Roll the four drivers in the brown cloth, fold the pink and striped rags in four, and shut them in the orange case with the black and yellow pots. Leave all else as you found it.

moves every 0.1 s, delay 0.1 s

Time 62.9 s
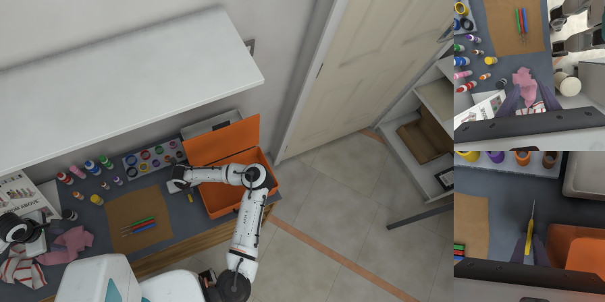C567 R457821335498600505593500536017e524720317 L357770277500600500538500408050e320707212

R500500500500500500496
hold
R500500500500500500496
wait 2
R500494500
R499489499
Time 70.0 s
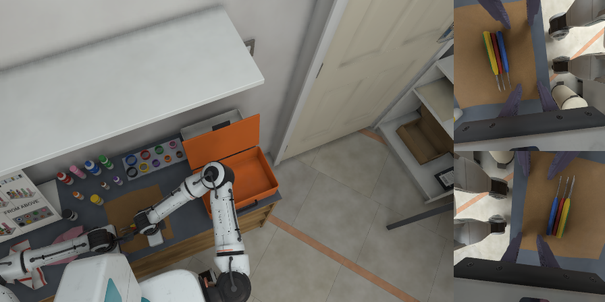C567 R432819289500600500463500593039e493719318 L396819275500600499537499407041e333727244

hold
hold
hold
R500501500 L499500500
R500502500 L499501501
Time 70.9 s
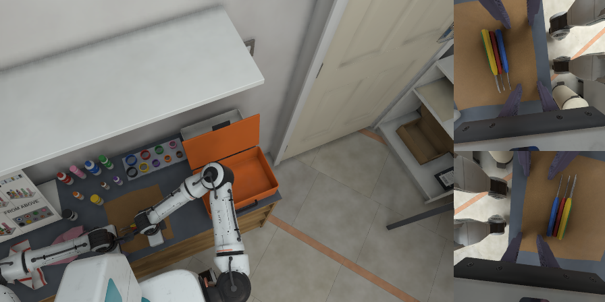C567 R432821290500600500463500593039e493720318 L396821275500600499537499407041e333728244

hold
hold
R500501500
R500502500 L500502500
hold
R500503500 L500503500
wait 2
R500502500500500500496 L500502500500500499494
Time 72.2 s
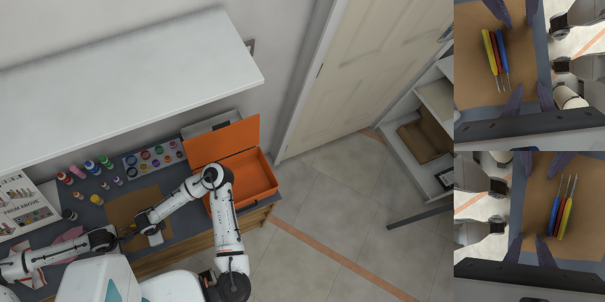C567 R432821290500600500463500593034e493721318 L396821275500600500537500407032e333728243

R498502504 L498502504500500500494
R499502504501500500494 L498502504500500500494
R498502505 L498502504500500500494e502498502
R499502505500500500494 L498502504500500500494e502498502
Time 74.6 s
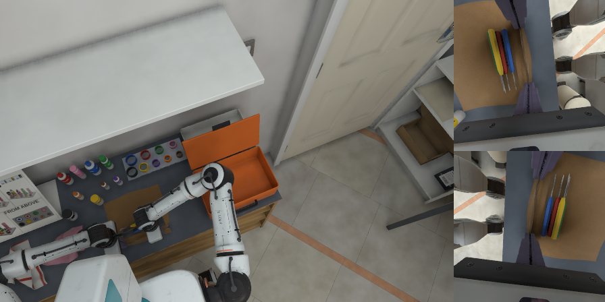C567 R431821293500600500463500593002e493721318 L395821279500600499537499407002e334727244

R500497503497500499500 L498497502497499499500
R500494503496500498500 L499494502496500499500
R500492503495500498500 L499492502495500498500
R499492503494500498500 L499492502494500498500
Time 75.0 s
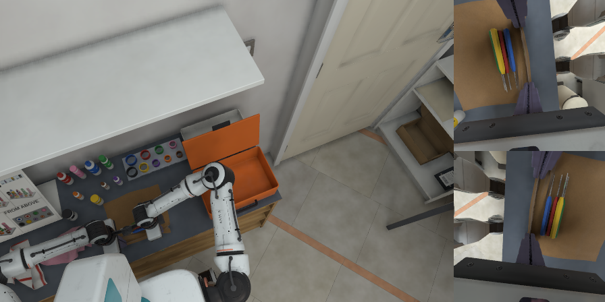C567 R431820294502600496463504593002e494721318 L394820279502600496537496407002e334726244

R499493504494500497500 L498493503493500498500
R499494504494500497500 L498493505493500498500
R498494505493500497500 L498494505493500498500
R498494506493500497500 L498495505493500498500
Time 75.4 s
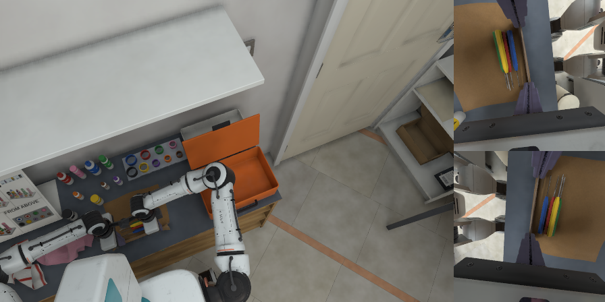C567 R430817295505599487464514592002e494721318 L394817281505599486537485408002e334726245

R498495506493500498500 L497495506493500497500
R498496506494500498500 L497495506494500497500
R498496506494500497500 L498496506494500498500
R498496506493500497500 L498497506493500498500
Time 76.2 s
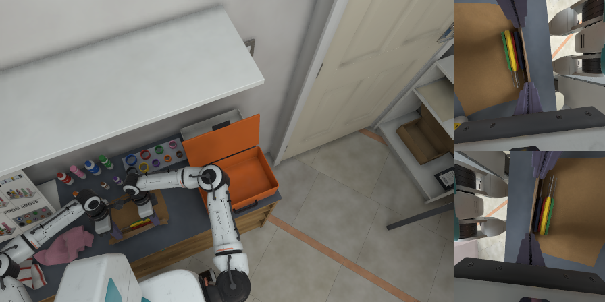C567 R428813301513593467466536587002e490726318 L391813286514593467535464413002e340728251

R498500507494500498500 L497499507494500498500
R497500507494500497500 L497501507494500498500
R497500507494500497500 L498501507494500498500
R498501506496500498500 L498500506496500499500
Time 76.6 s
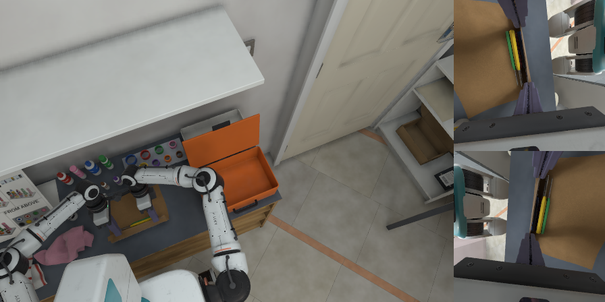C567 R427813304516589458467545583002e485729316 L390813289517589458533454417002e344731255

R499501504497500499500 L499500504497500499500
hold
R500500500
hold
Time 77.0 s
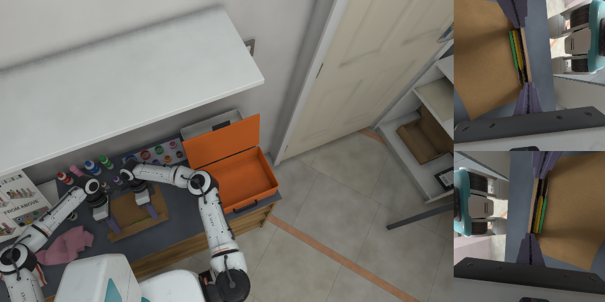C567 R426813305518587453468550581002e482731315 L390813291519586453532450420002e348733257

hold
hold
hold
hold
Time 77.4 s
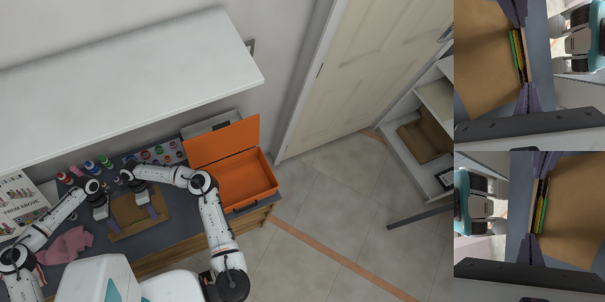C567 R426813305518587454468550581002e482731315 L390813291519586453532450420002e347733257

hold
hold
hold
hold
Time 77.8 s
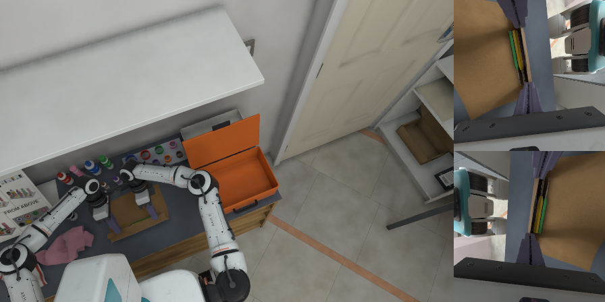C567 R426813305518587454468550581002e482731315 L390813291519587454532450420002e347732257

hold
hold
R499500502499500500500 L499500502499500500500
R499500504 L498501504
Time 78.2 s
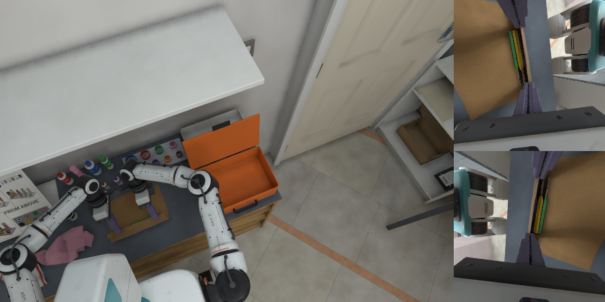C567 R426813305518587454468550581002e482731315 L390813291519587454532450420002e347733257

R498501505498500499500 L498501505498500499500
R498501506498500499500 L498501506498500499500
R497502506498499499500 L498502506498501499500
R498502507498500499500 L498502506498500500500
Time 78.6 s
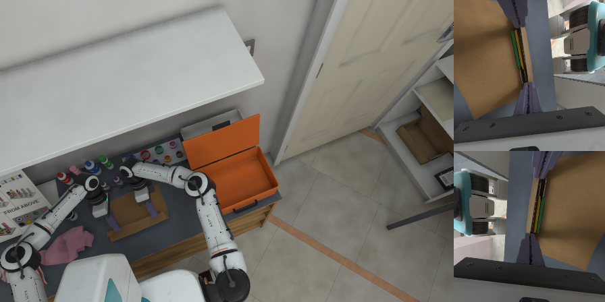C567 R425813307519585451469552579002e479733314 L389813293520585451532447421002e350734259

R498503506498500499500 L497503506498500500500
R498503506498500499500 L497503506498500499500
R498503504 L498503505
R499502503 L499502504499500500500
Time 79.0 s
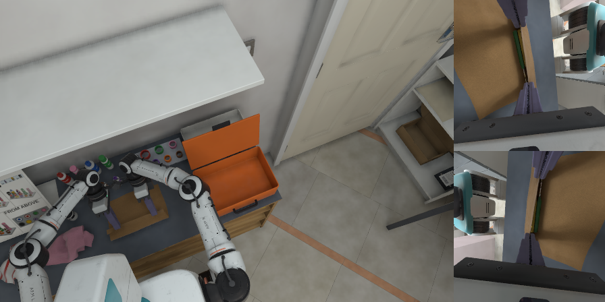C567 R424814310520583449469555578002e474735311 L388814296521583449531445423002e355736261

hold
R500501501
hold
R500500500499500500500
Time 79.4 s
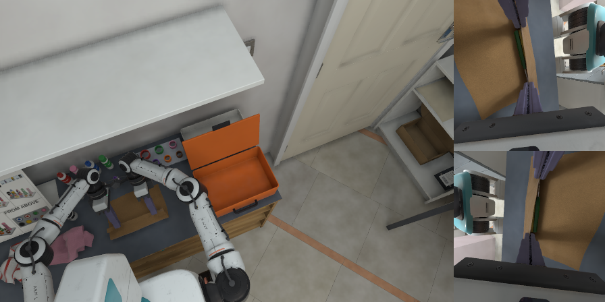C567 R424815311520583449469555577002e472736311 L388815297521583448531444423002e357737262

hold
hold
hold
hold
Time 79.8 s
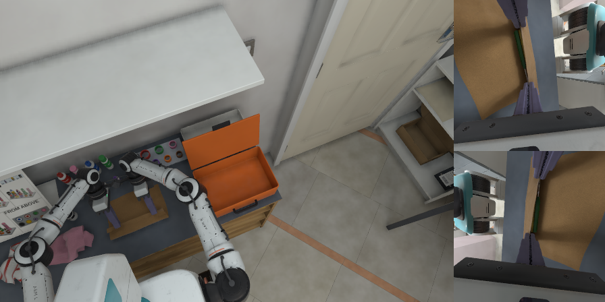C567 R424815311520583448469556577002e472736310 L387815297521583448531444423002e357737262

hold
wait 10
R500501500500500500512 L500500500500500500512
hold
R500500500
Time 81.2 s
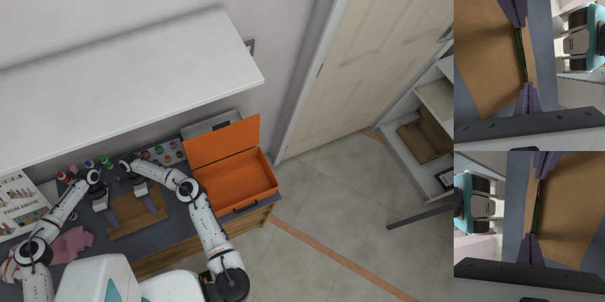C567 R424815311520583448469556577002e472736310 L387815297521583448531444423002e357737262

hold
hold
hold
hold
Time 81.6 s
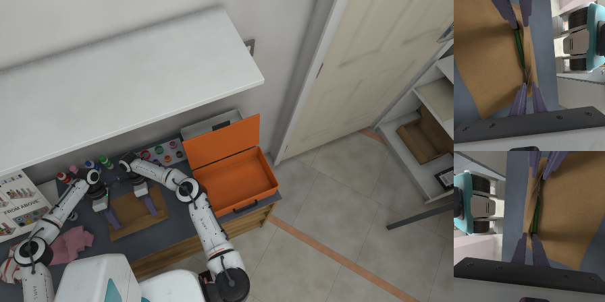C567 R424815311520583448469556577014e472736310 L387815297521583448531444423014e357737262

hold
hold
R499498502502500500500 L499498502501500500500
R499496504504500501503 L498496504503500501503
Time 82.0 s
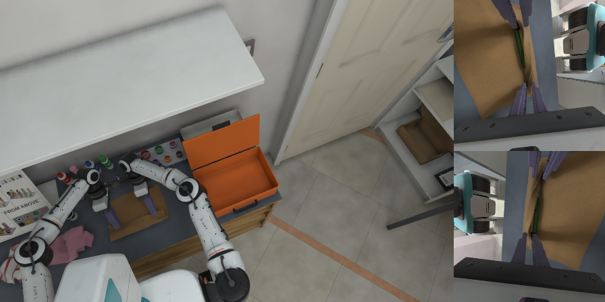C567 R424815311520583448469556577014e472736310 L387815297521583448531444423014e357737262

R498493506505500502500 L498493506505500502500
R497490508506500503510 L498490507507500503510e490485498
R497488509509500503500 L497488508509500504500e485481493
R497486509511500504509e517477508 L496486508511500504519e482481491
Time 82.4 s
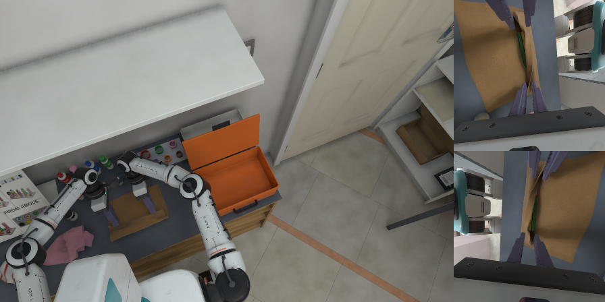C567 R423811314518588456468548582024e475732313 L386811300517588455533452419022e354733261

R497484508513500505500e519474508 L496484509513500504500e480480488
R497484509514500505507e520474506 L496483510514500505507e482478488
R496486510514500505500 L496486509514500506500
R496487511514500506500 L496488510514500505500
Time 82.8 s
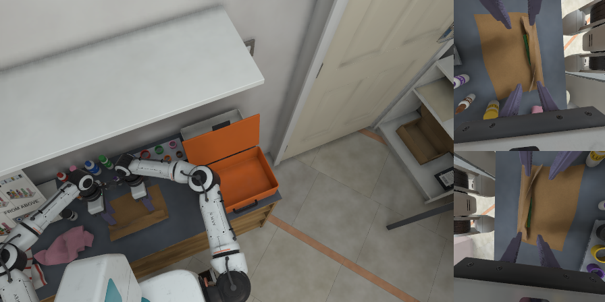C567 R421805318511596474465528589040e483722316 L385804304510596474536472411040e346724256

R496490511515500506500 L496490511515500505500
R496492511514500505500 L496492512514500505500
R496495509511500504500 L497495509511500504500
R497498507507500503500 L497498507508500503500
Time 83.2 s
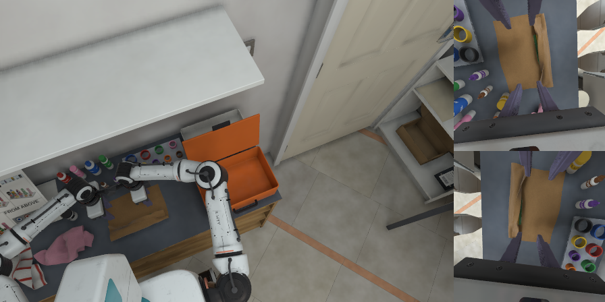C567 R419800322502600495463505593040e489714317 L383800308502600494537494407040e340718252

R499499504504500502500
L500500501
hold
R500501500
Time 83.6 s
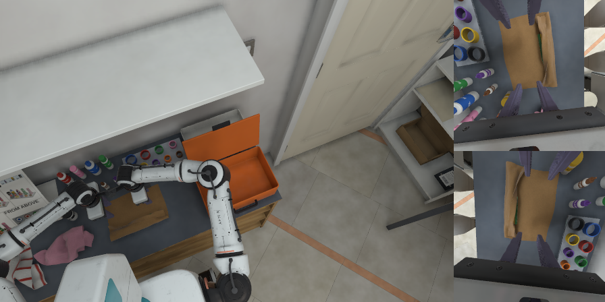C567 R419800324500600501463499593040e491712317 L382800309500600500537500407040e339717250

R499501499499500500494 L498499499
R494500492 L490496496
R487500485e486496497 L481492491
R480500477 L471489485
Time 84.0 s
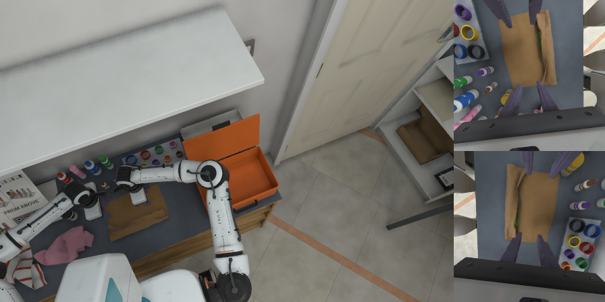C567 R417800322500600499463500593036e490713317 L379799308500600499537499407040e338716249

R476500472501500499494 L464487481
R474501470 L463487479e478493469
R473501472500500500494 L465489478e480493468
R473503472 L466491478e482495468
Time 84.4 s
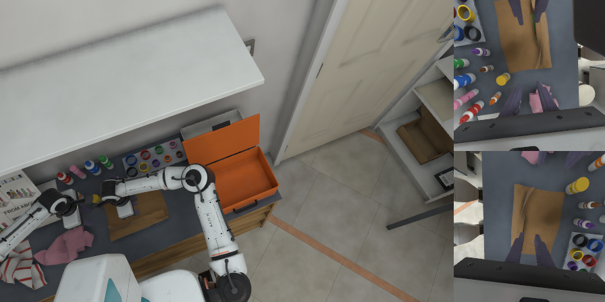C567 R407800310501600500463500593022e480712314 L365794300500600500537500407040e329714237

R472505472500500501494 L467492477e484496468
R470510472 L467494474
R469515473500500500494 L468495473
R474518478 L475496478
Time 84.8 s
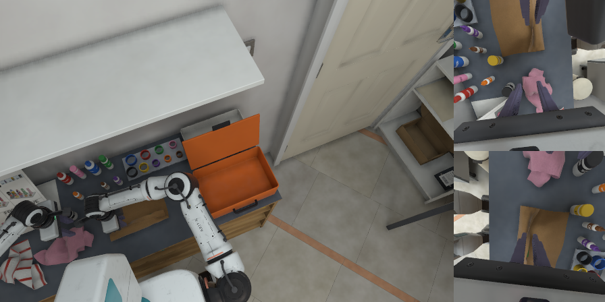C567 R394804297500600500463500593010e467714309 L351790289501600500537500407040e322712222

R481519484500500500497e480511487 L483497485
R488519492500500501500e486510491 L491498493
R493518497500500501497e493510495
R497516499 L500501500
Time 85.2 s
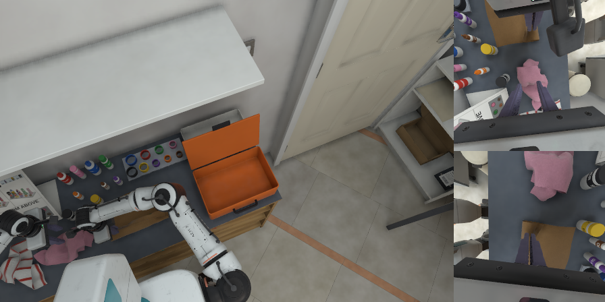C567 R387812291500600500463500593000e457720303 L344789283500600500537500407040e319713213

R498512500 L501500500
R498506505
R499502510
R500500514
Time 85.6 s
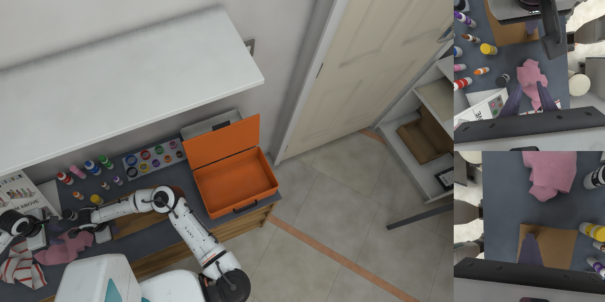C567 R386816292500600500463500593000e456724302 L344789283500600499537499407040e319713213

R502500514
R505499510 L501500501
R509498507 L503500502
R512496506 L507500504
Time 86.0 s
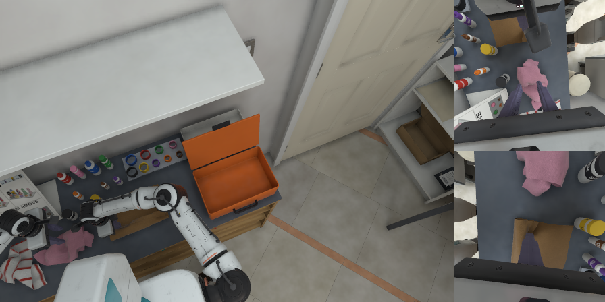C567 R387816297500600500463500593000e458724303 L345789283500600499537499407040e319713213

R515496505 L509500506
R516497506 L510500506
R516498506e513493508 L511501506
R516498506e512492507 L511501507
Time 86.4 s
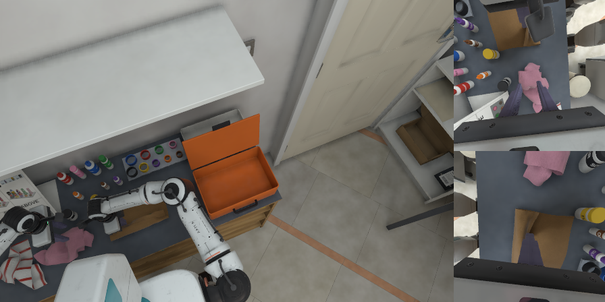C567 R394815300500600500463500593000e464722307 L348789286500600499537499407040e320713217

R517499506 L511501507
R517499506 L512502507
R517499506 L513502508
R517500506 L513502508e505496512
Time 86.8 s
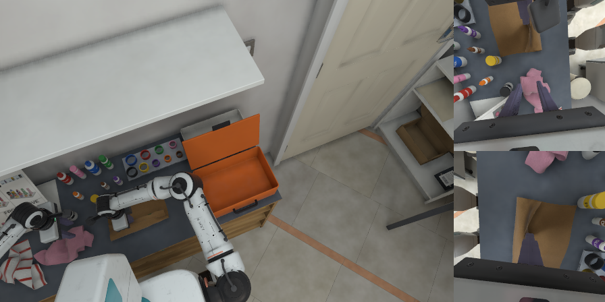C567 R401814303500600500463500593000e470719311 L354790289500600499537499407040e321713221

R516500507 L513502508
R516500507 L514502508
R517500506 L514503508
R517500506 L514503508
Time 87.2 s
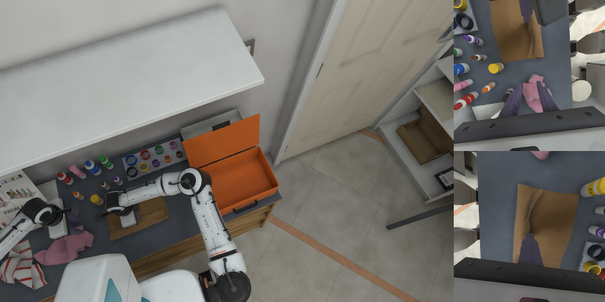C567 R408814306500600500463500593000e476718313 L360791292500600499537499407040e324712227

R517500506 L514503508
R516500506 L514504508
R515500506 L514504507
R513500505e509495502 L511503506
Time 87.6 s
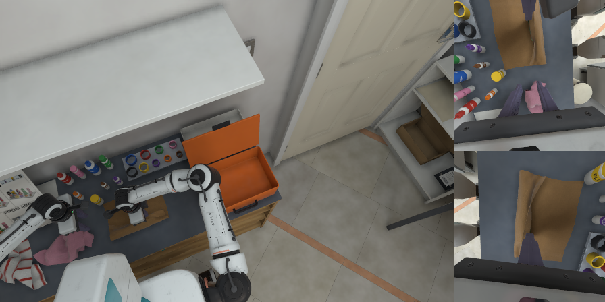C567 R415814308500600500463500593000e483717316 L366793296500600499537499407040e326713233

R509500503 L508501504
R504500501 L504500502
hold
hold
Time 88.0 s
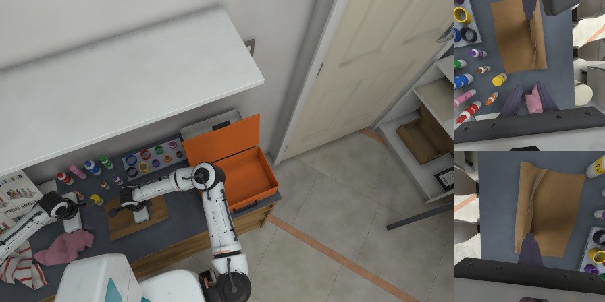C567 R418814310500600500463500593000e487716317 L368793298500600499537499407040e328713236

hold
R505498499 L507505497500500500494
R509496497 L516509494
R513495496 L523513492e506501509
R515495494 L527516491
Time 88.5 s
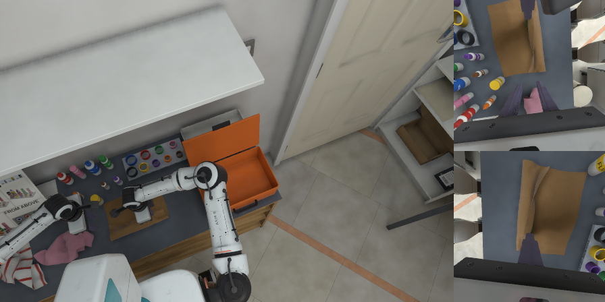C567 R421813309500600500463500593000e488715317 L373796296500600499537499407040e329714237

R515496494 L527517491
R513498494 L525517491500500500494
R512500493 L523516492
R511502493 L521516494500500499494
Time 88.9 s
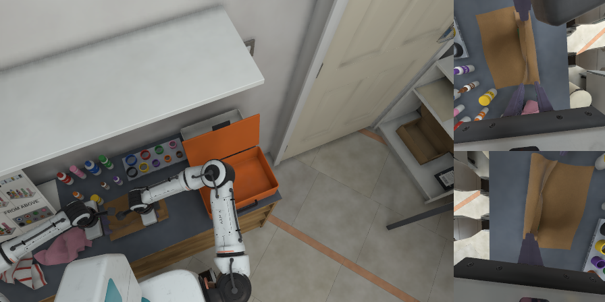C567 R427811306500600500463500593000e494713318 L384803292500600499537500407028e332716242

R509505494 L519516495
R508508494 L518516495500500500494
R506509495 L514514497
R504510498 L510512499500500500494
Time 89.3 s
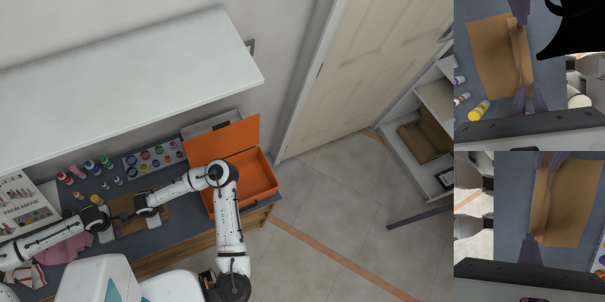C567 R431814304500600500463500593000e497713318 L393810290500600499537500407016e335719246

R502511500 L505512501
R501512502 L503511502500500499497e504503504
R499510504 L501508504
R498506506 L499504506500500500497
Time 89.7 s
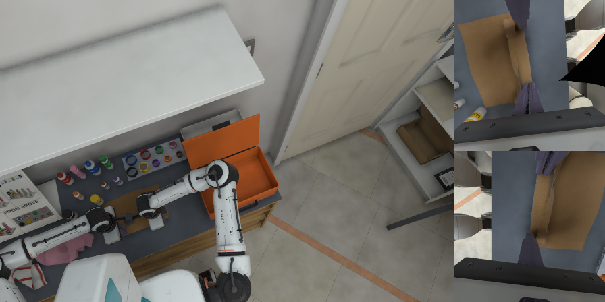C567 R432819304500600500463500593000e497716318 L395815291500600499537499407004e338722249

R497503509 L498502508
R496501511 L496500511
R495500513e497500500 L495500514
R494501514e496501500 L494500515
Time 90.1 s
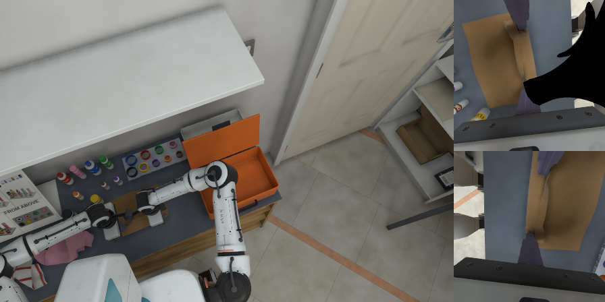C567 R430820308500600500463500593000e496718318 L393816295500600499537499407000e339723250

R494501514e496501499 L494501515
R495501514e495501499 L495502513
R495499513e498503500 L495502512
R495499512e497501500 L495502512
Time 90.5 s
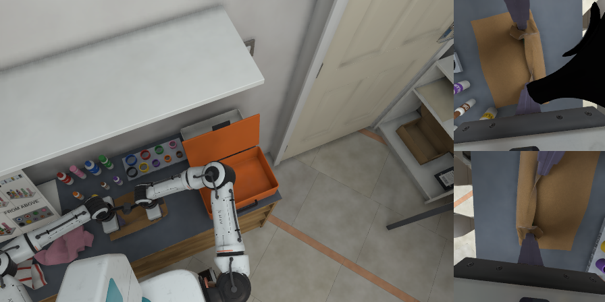C567 R428820314500600500463500593000e494718318 L391816301500600499537499407000e340724251

R496502511 L496507511
R495501511 L496508511
R496500509 L497506509
R497500506 L498504506501500500500
